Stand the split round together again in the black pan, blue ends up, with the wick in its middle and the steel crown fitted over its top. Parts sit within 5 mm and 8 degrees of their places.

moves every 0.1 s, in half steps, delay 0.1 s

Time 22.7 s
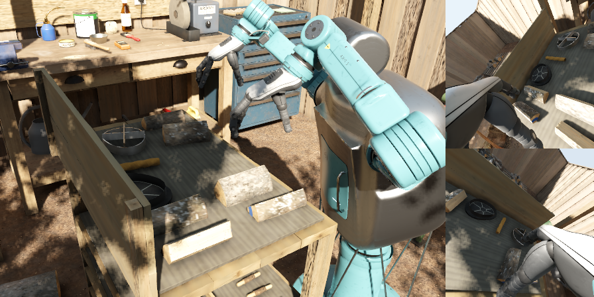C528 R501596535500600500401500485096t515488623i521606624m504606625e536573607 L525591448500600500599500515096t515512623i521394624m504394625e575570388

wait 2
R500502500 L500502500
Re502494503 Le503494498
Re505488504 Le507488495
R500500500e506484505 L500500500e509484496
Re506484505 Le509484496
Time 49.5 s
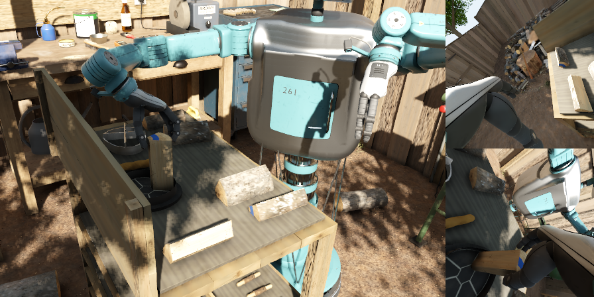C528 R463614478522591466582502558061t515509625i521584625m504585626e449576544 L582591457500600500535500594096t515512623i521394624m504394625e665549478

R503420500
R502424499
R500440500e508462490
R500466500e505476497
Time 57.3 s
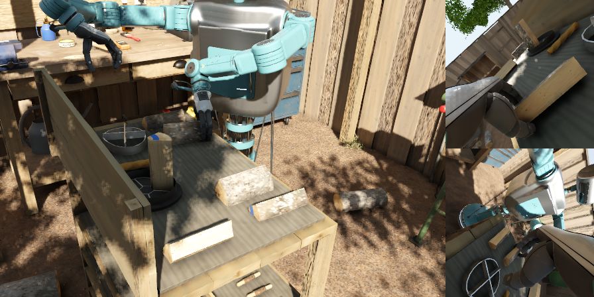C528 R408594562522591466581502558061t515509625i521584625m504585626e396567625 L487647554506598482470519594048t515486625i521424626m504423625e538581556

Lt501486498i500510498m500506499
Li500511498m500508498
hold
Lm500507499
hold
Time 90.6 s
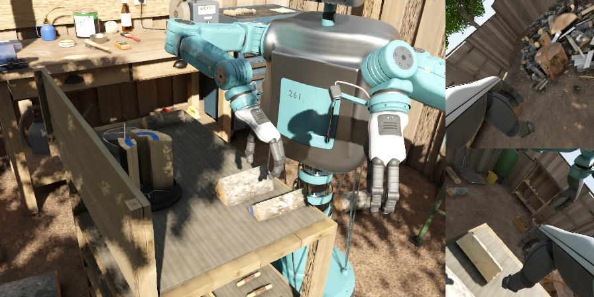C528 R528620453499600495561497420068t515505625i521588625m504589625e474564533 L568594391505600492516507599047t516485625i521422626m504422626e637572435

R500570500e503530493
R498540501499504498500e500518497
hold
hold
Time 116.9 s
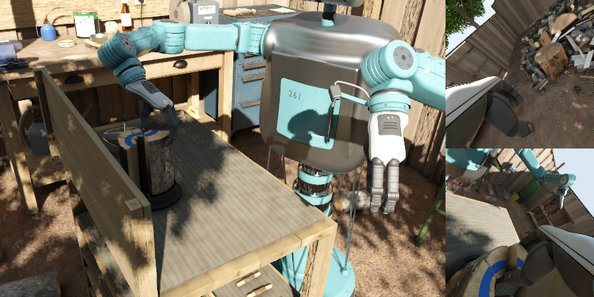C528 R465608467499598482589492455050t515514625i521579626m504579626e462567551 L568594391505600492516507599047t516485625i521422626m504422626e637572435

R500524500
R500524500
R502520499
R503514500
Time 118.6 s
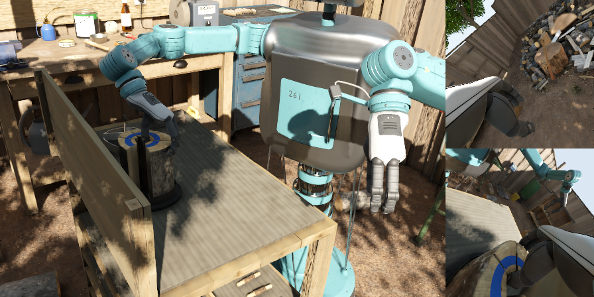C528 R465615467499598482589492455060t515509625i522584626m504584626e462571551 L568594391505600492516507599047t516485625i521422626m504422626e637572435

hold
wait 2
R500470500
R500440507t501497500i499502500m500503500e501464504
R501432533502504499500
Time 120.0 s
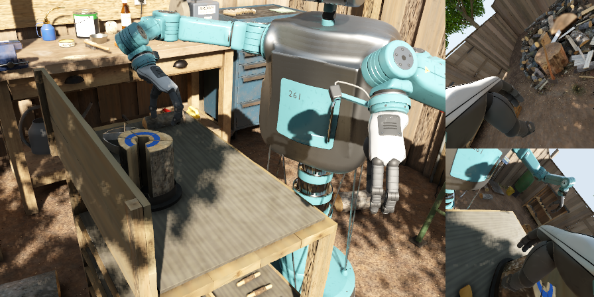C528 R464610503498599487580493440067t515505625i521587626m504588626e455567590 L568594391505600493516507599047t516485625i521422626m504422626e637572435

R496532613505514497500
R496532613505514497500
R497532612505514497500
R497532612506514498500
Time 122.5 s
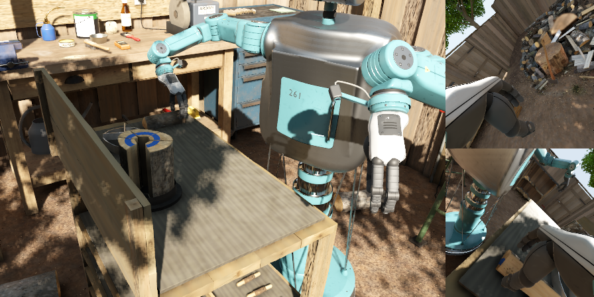C528 R462643586502600496554496416067t515505625i521587626m504588626e497580651 L568594391505600492516507599047t516485625i521422626m504422626e637572435

R500522500t500505500i500497500m500498500
R503512500t500499500i500501500
Rt500503500i500498500m500498500
Rt500508500i500495500m500496500
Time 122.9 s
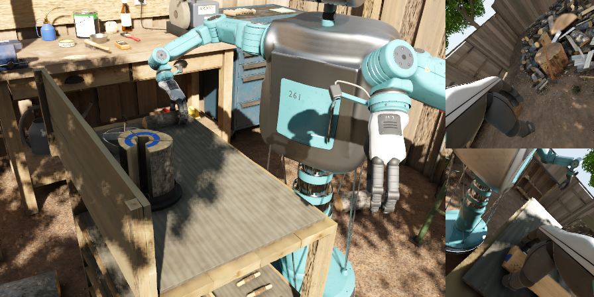C528 R463648587502600496554496416064t516507625i521586626m504586626e496581651 L568594391505600492516507599047t516485625i521422626m504422626e637572435

R500502500t500507500i500495500
Rt500511499i500494499m500496499
Rt500512499i500495499m500496499
Rt500512499i500494499m500495499
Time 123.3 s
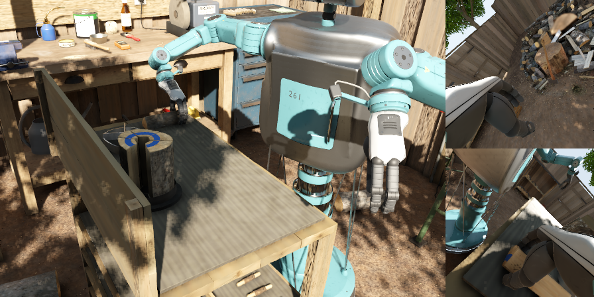C528 R462648587502600497554496416057t515510625i521581625m504582625e496581651 L568594391505600492516507599047t516485625i521422626m504422626e637572435

Rt500511499i500494500m500494500
Rt500511499i500494500m500495500
Ri500494500m500495500
Rt500512499
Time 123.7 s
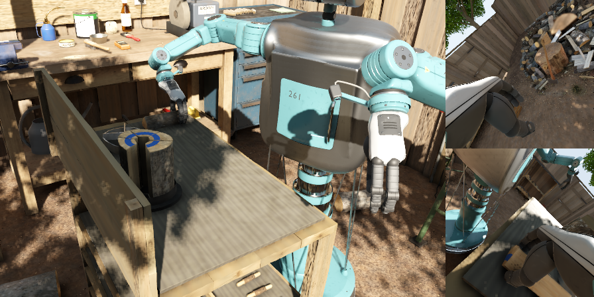C528 R462648587502600497554496416048t515515624i521577625m504578625e496581651 L568594391505600492516507599047t516485625i521422626m504422626e637572435

Ri500494499
Rt500513498i500494499m500496499
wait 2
R494466499
R489434498498502501500
R484428494
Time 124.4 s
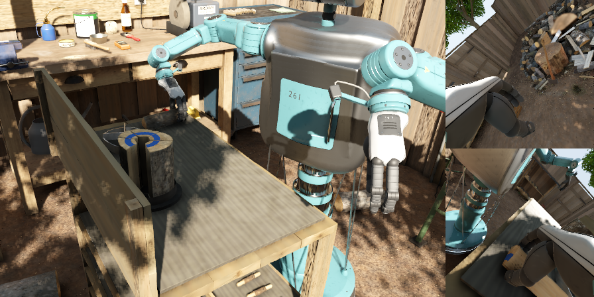C528 R462644586502600496554496416046t515516624i521577625m504577625e496581651 L568594391505600492516507599047t516485625i521422626m504422626e637572435

R484442491500502503500
R481452487498502504500
R477458484498502504500
R474460484498502504500e480502489
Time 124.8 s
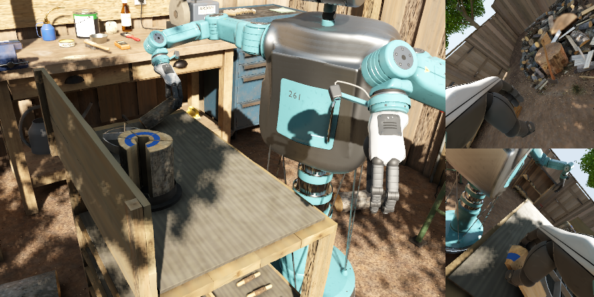C528 R458632584500600495553496415045t515517624i521577625m504576625e496579651 L568594391505600492516507599047t516485625i521422626m504422626e637572435

R472462481498502504500t502510499i499493499m500496499e480502489
R471466479498502504500e475500486
R468468479501502504500
R467470477501502504500
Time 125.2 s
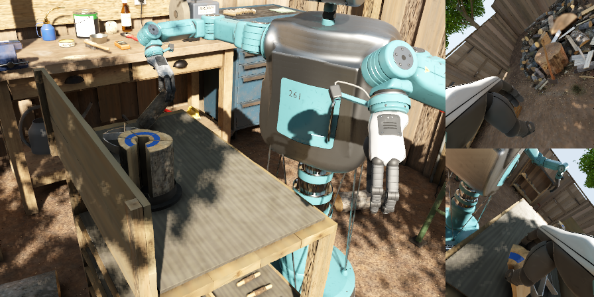C528 R452625580497600494552496415044t516517624i521577625m504575625e492579648 L568594391505600492516507599047t516485625i521422626m504422626e637572435

R464474476499502506500
R463478475
R463482475499502506500
R460486474
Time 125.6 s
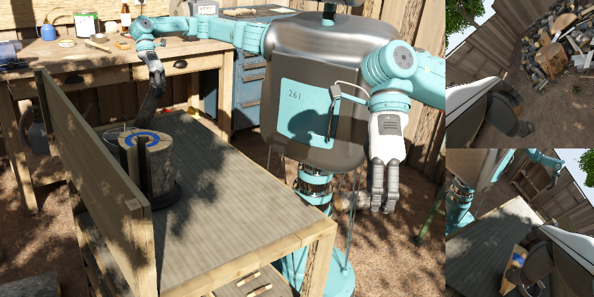C528 R444619575494600494551498414043t516517624i521577625m504575625e485578644 L568594391505600492516507599047t516485625i521422626m504422626e637572435

R460488474499500506500
R459492473499500506500
R459496473499502506500
R459500473501502504500t500511499i500491499m500496500
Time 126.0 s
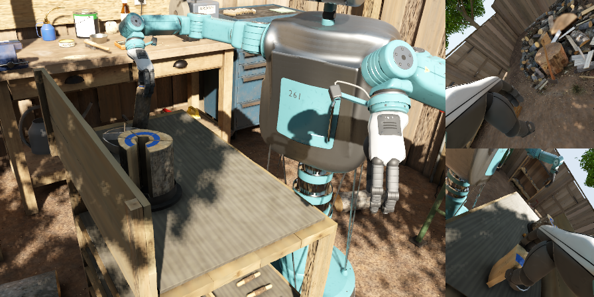C528 R436617570491599493551499414043t516517624i521577625m504575625e478576639 L568594391505600492516507599047t516485625i521422626m504422626e637572435

R463500475
R474494484505500497500
R488486494508500490500
R496480498510500486500
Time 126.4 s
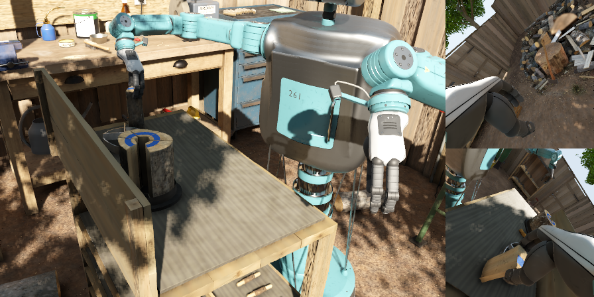C528 R429617566492600496550500414043t516517624i521576625m504574625e472575632 L568594391505600492516507599047t516485625i521422626m504422626e637572435

R499478498509500484500
R499484498
hold
hold
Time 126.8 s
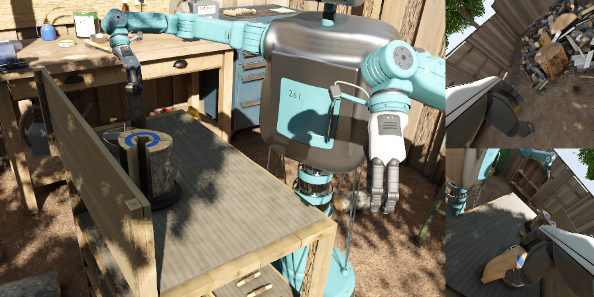C528 R429613566500600500550500414043t516517624i521576625m504574625e469574628 L568594391505600492516507599047t516485625i521422626m504422626e637572435

hold
R500470500500502500500t500518497i500489498m501495498
R500436500500504500500t500521496i500486498m501494498
R502408499498506501500t501522495i499485497m500492498
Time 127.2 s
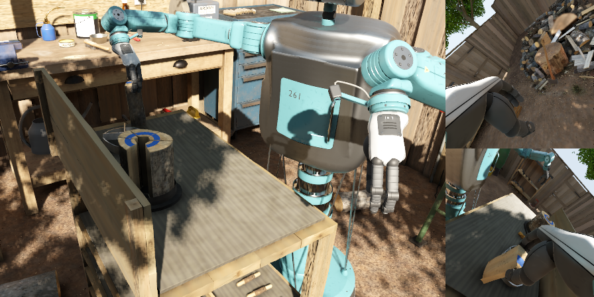C528 R429607566500600500549500413042t515518624i521576625m504574625e468573627 L568594391505600492516507599047t516485625i521422626m504422626e637572435

R502394499498506501500i499485497m500492498
R505388494498506501500t502522495
R511390485500506500500
R523402467500508500500
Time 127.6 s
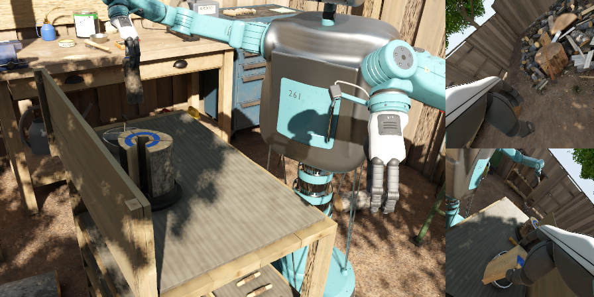C528 R430588565499600499546499411042t515518624i521575625m504574625e466571624 L568594391505600492516507599047t516485625i521422626m504422626e637572435

R535416446498508501500
R549440427498508501500
R558462415498506501500
R561482409498506501500e492484474
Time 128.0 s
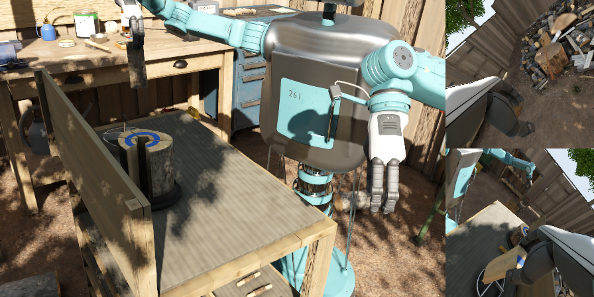C528 R438572553499600498540499409042t515518624i521575625m504574625e463567617 L568594391505600492516507599047t516485625i521422626m504422626e637572435

R558494405498508501500e492482474
R553498402497508502500
R547500396497506502500
R538500393497506500500
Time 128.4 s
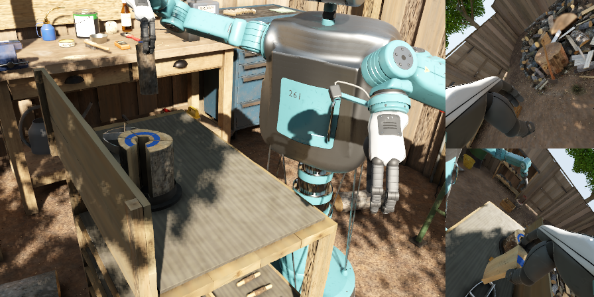C528 R449571533497600498536499407042t515518624i521575625m504574625e460563611 L568594391505600492516507599047t516485625i521422626m504422626e637572435

R529500392497508500500
R520500389497508502500
R513500389497508502500e493474420
R506500386498508501500e498474413
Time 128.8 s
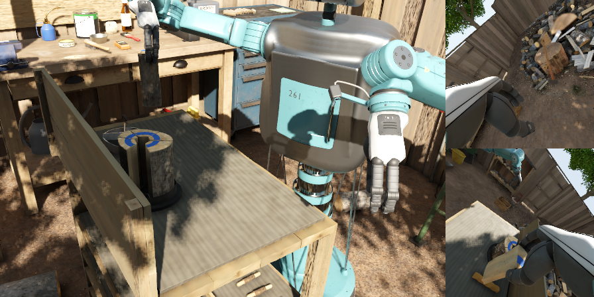C528 R455571510496600497531498405042t515518624i521575625m504574625e457559596 L568594391505600492516507599047t516485625i521422626m504422626e637572435

R501498387498508501500e504474412
R499500386497506502500
R498500389497506502500
R498500389498508504500t503522495
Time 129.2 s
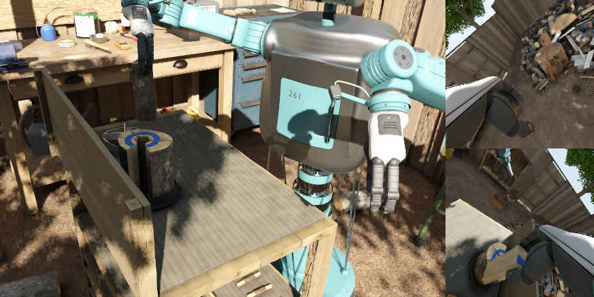C528 R455571487495600496526498404042t515518624i521575625m504574625e457554577 L568594391505600492516507599047t516485625i521422626m504422626e637572435

R499500386498508504500
R499504386498508504500
R498510389497508502500
R499532401497508502500
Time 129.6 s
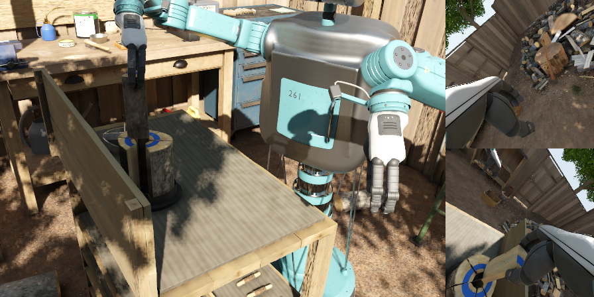C528 R455572463494600496521497402042t516518624i521575625m504574625e464551555 L568594391505600492516507599047t516485625i521422626m504422626e637572435

R499558418498508504500
R498584455498508504500e502530479
R496602491498506504500
R497606519498506501500
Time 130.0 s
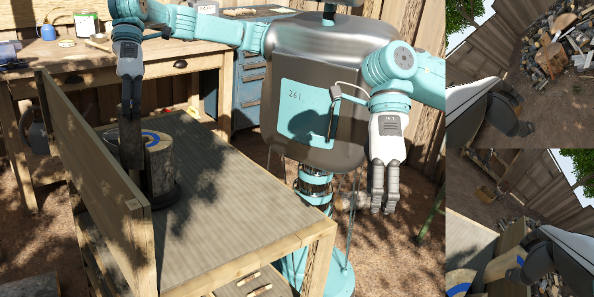C528 R455588449492600495515496401042t516518624i521575625m504574625e468557543 L568594391505600492516507599047t516485625i521422626m504422626e637572435

R497598531498506501500
R501578529
R500558522
R501530512
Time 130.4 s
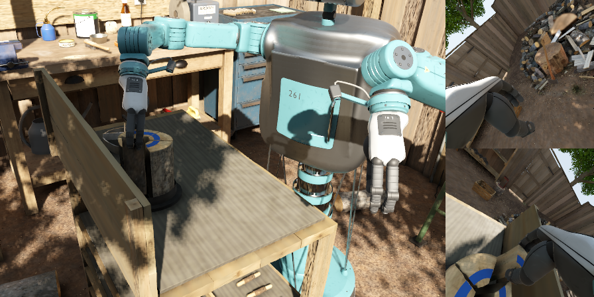C528 R455604454491599495513496401042t516518624i521575625m504574625e463564550 L568594391505600492516507599047t516485625i521422626m504422626e637572435

R499510506
hold
hold
hold
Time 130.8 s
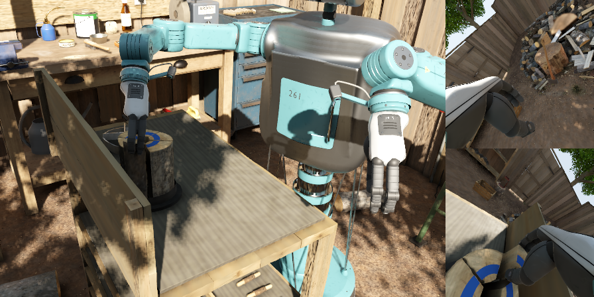C528 R455606455491599495513496401042t516518624i521575625m504574625e461566552 L568594391505600492516507599047t516485625i521422626m504422626e637572435

hold
R502500510e495492511
R503500522500502497500
R501500526
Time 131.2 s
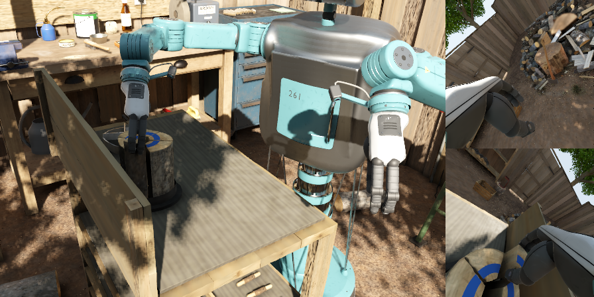C528 R455607457491599495513496401042t516518624i521575625m504574625e461566553 L568594391505600492516507599047t516485625i521422626m504422626e637572435

R500500522
R501504512
R502508506
R501512502
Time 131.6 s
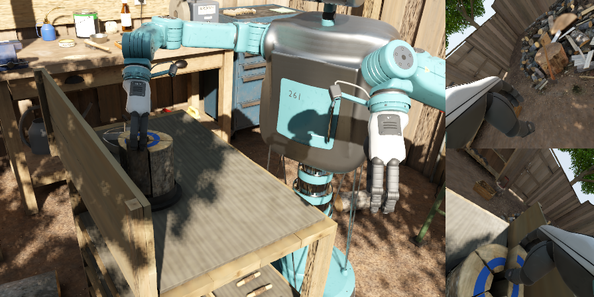C528 R456607460492600495512496401042t516518624i521575625m504574625e459566558 L568594391505600492516507599047t516485625i521422626m504422626e637572435

R500516500
R500520500
R500524500
R500524500
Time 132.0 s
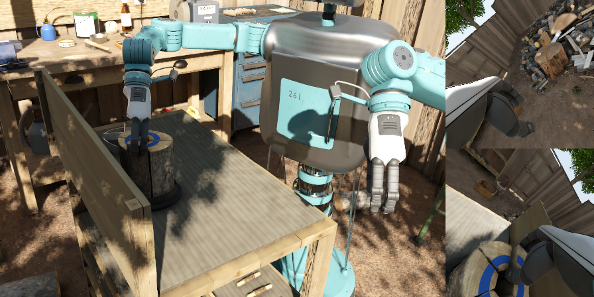C528 R456611460492600495512496401042t516518624i521575625m504574625e459567558 L568594391505600492516507599047t516485625i521422626m504422626e637572435

R500522500
R500514497
R500510497
Rt501522496
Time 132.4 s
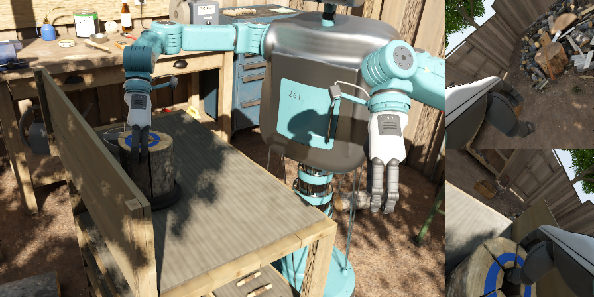C528 R456615460492600495512496401042t516518624i521575625m504574625e459569558 L568594391505600492516507599047t516485625i521422626m504422626e637572435

hold
R500502500
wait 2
Rt500512498i500493499m500496499
Rt501500500i500499500m500499500
Rt500499500i500501500m500501500
Rt500499500i500502500m500502500
Rt500499500i500502500m500503500
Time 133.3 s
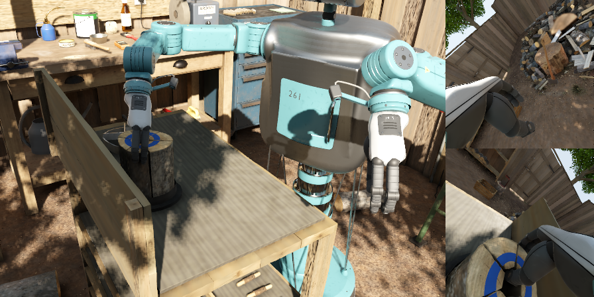C528 R456615460492600495512496401045t516515625i521576625m504574625e459570558 L568594391505600492516507599047t516485625i521422626m504422626e637572435

R500502500t500498500i500503500m500503500
Rt500495500i500505500m500506500
Rt499497500i500504500
hold
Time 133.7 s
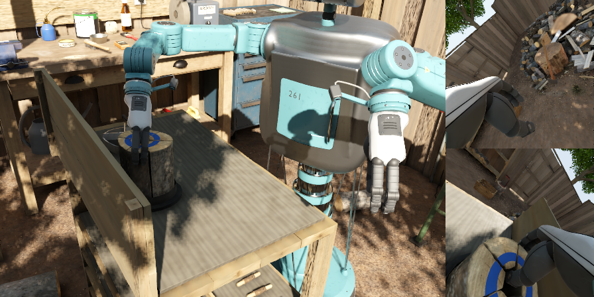C528 R456616460492600495512496401053t516512625i521581625m504579625e459570558 L568594391505600492516507599047t516485625i521422626m504422626e637572435

hold
hold
Rt500501500
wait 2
R500488500
R500474500
R500454500
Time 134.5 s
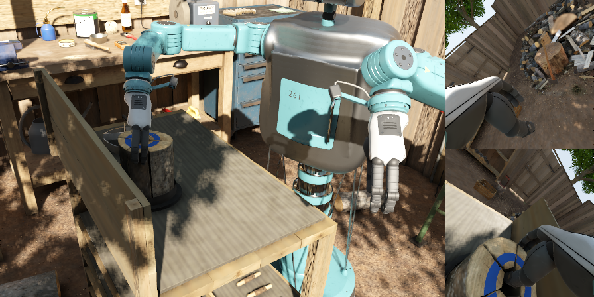C528 R456614460492600495512496401054t515512625i521582625m504581625e459569558 L568594391505600492516507599047t516485625i521422626m504422626e637572435

R500442500e504470499
R500440500e505468497
R500450500e505476497
R500472500e503488500
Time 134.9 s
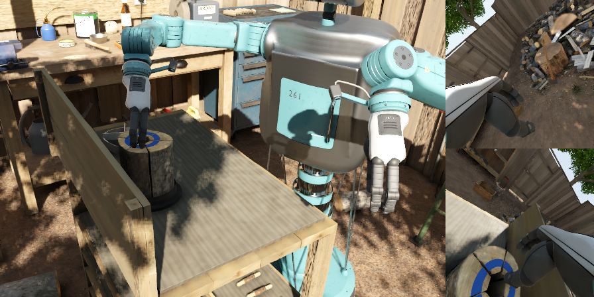C528 R456603460492600495512496401054t515512625i521582625m504581625e460564557 L568594391505600492516507599047t516485625i521422626m504422626e637572435

hold
R500500500
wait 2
Rt500499500i500501500
Rt500494500i498507501m500490497
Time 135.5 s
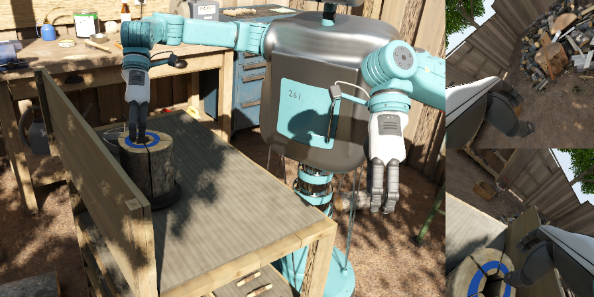C528 R456600460492600495512496401054t515512625i521582625m504581625e460563557 L568594391505600492516507599047t516485625i521422626m504422626e637572435

Rt500486501i496516501m501471480
Rt500480499i495519499m502464460
Rt500482498i496515497m502475456
Rm501490474
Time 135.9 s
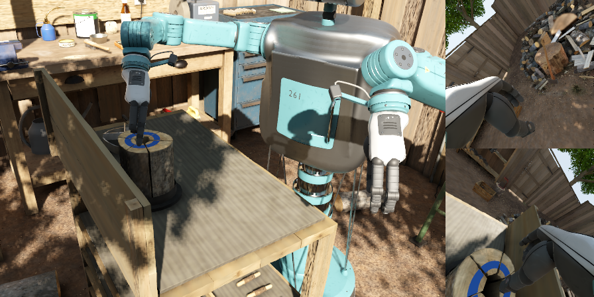C528 R456600460492600495512496401063t515496625i517600626m505547595e460563557 L568594391505600492516507599047t516485625i521422626m504422626e637572435

Rm501498490
Rm500500495
hold
hold
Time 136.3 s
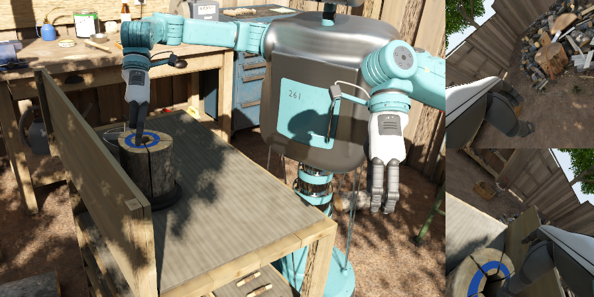C528 R456600460492600495512496401071t515488623i516605624m506543576e460563557 L568594391505600492516507599047t516485625i521422626m504422626e637572435

hold
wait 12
R500478507500498500500t500504501i499490502
R500458517500496497500t500509501i499484501
R499462537500494497500t500513501i500484501
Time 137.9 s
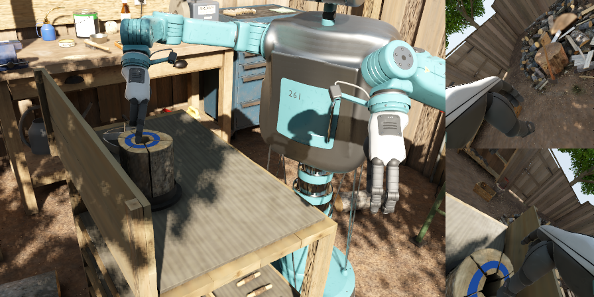C528 R456598461492600495513496401066t515490624i515600625m506544574e460562557 L568594391505600492516507599047t516485625i521422626m504422626e637572435

R498480553502494499500t500513500i500488500
R498494563502494499500t500511500i500488500
R498498567502494499500t500512500i500488500
R500500566503492498500t500513500i500494500
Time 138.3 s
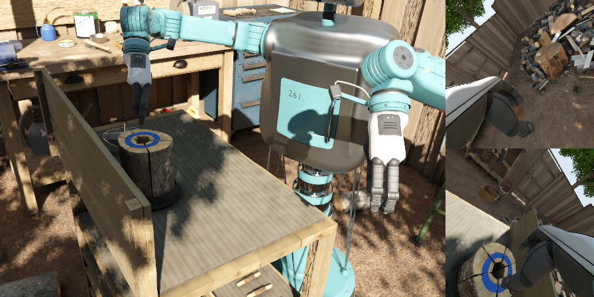C528 R455594472494600495517496402042t515506624i515581625m506544574e458561566 L568594391505600492516507599047t516485625i521422626m504422626e637572435

R500500566502492496500t500511500i500495500
R499502564502494496500t500499500e494500561
R497504566502494499500t500505500i501489499m500500498e495504559
R499506564502492499500t500502500i500498500m501500500e497510558
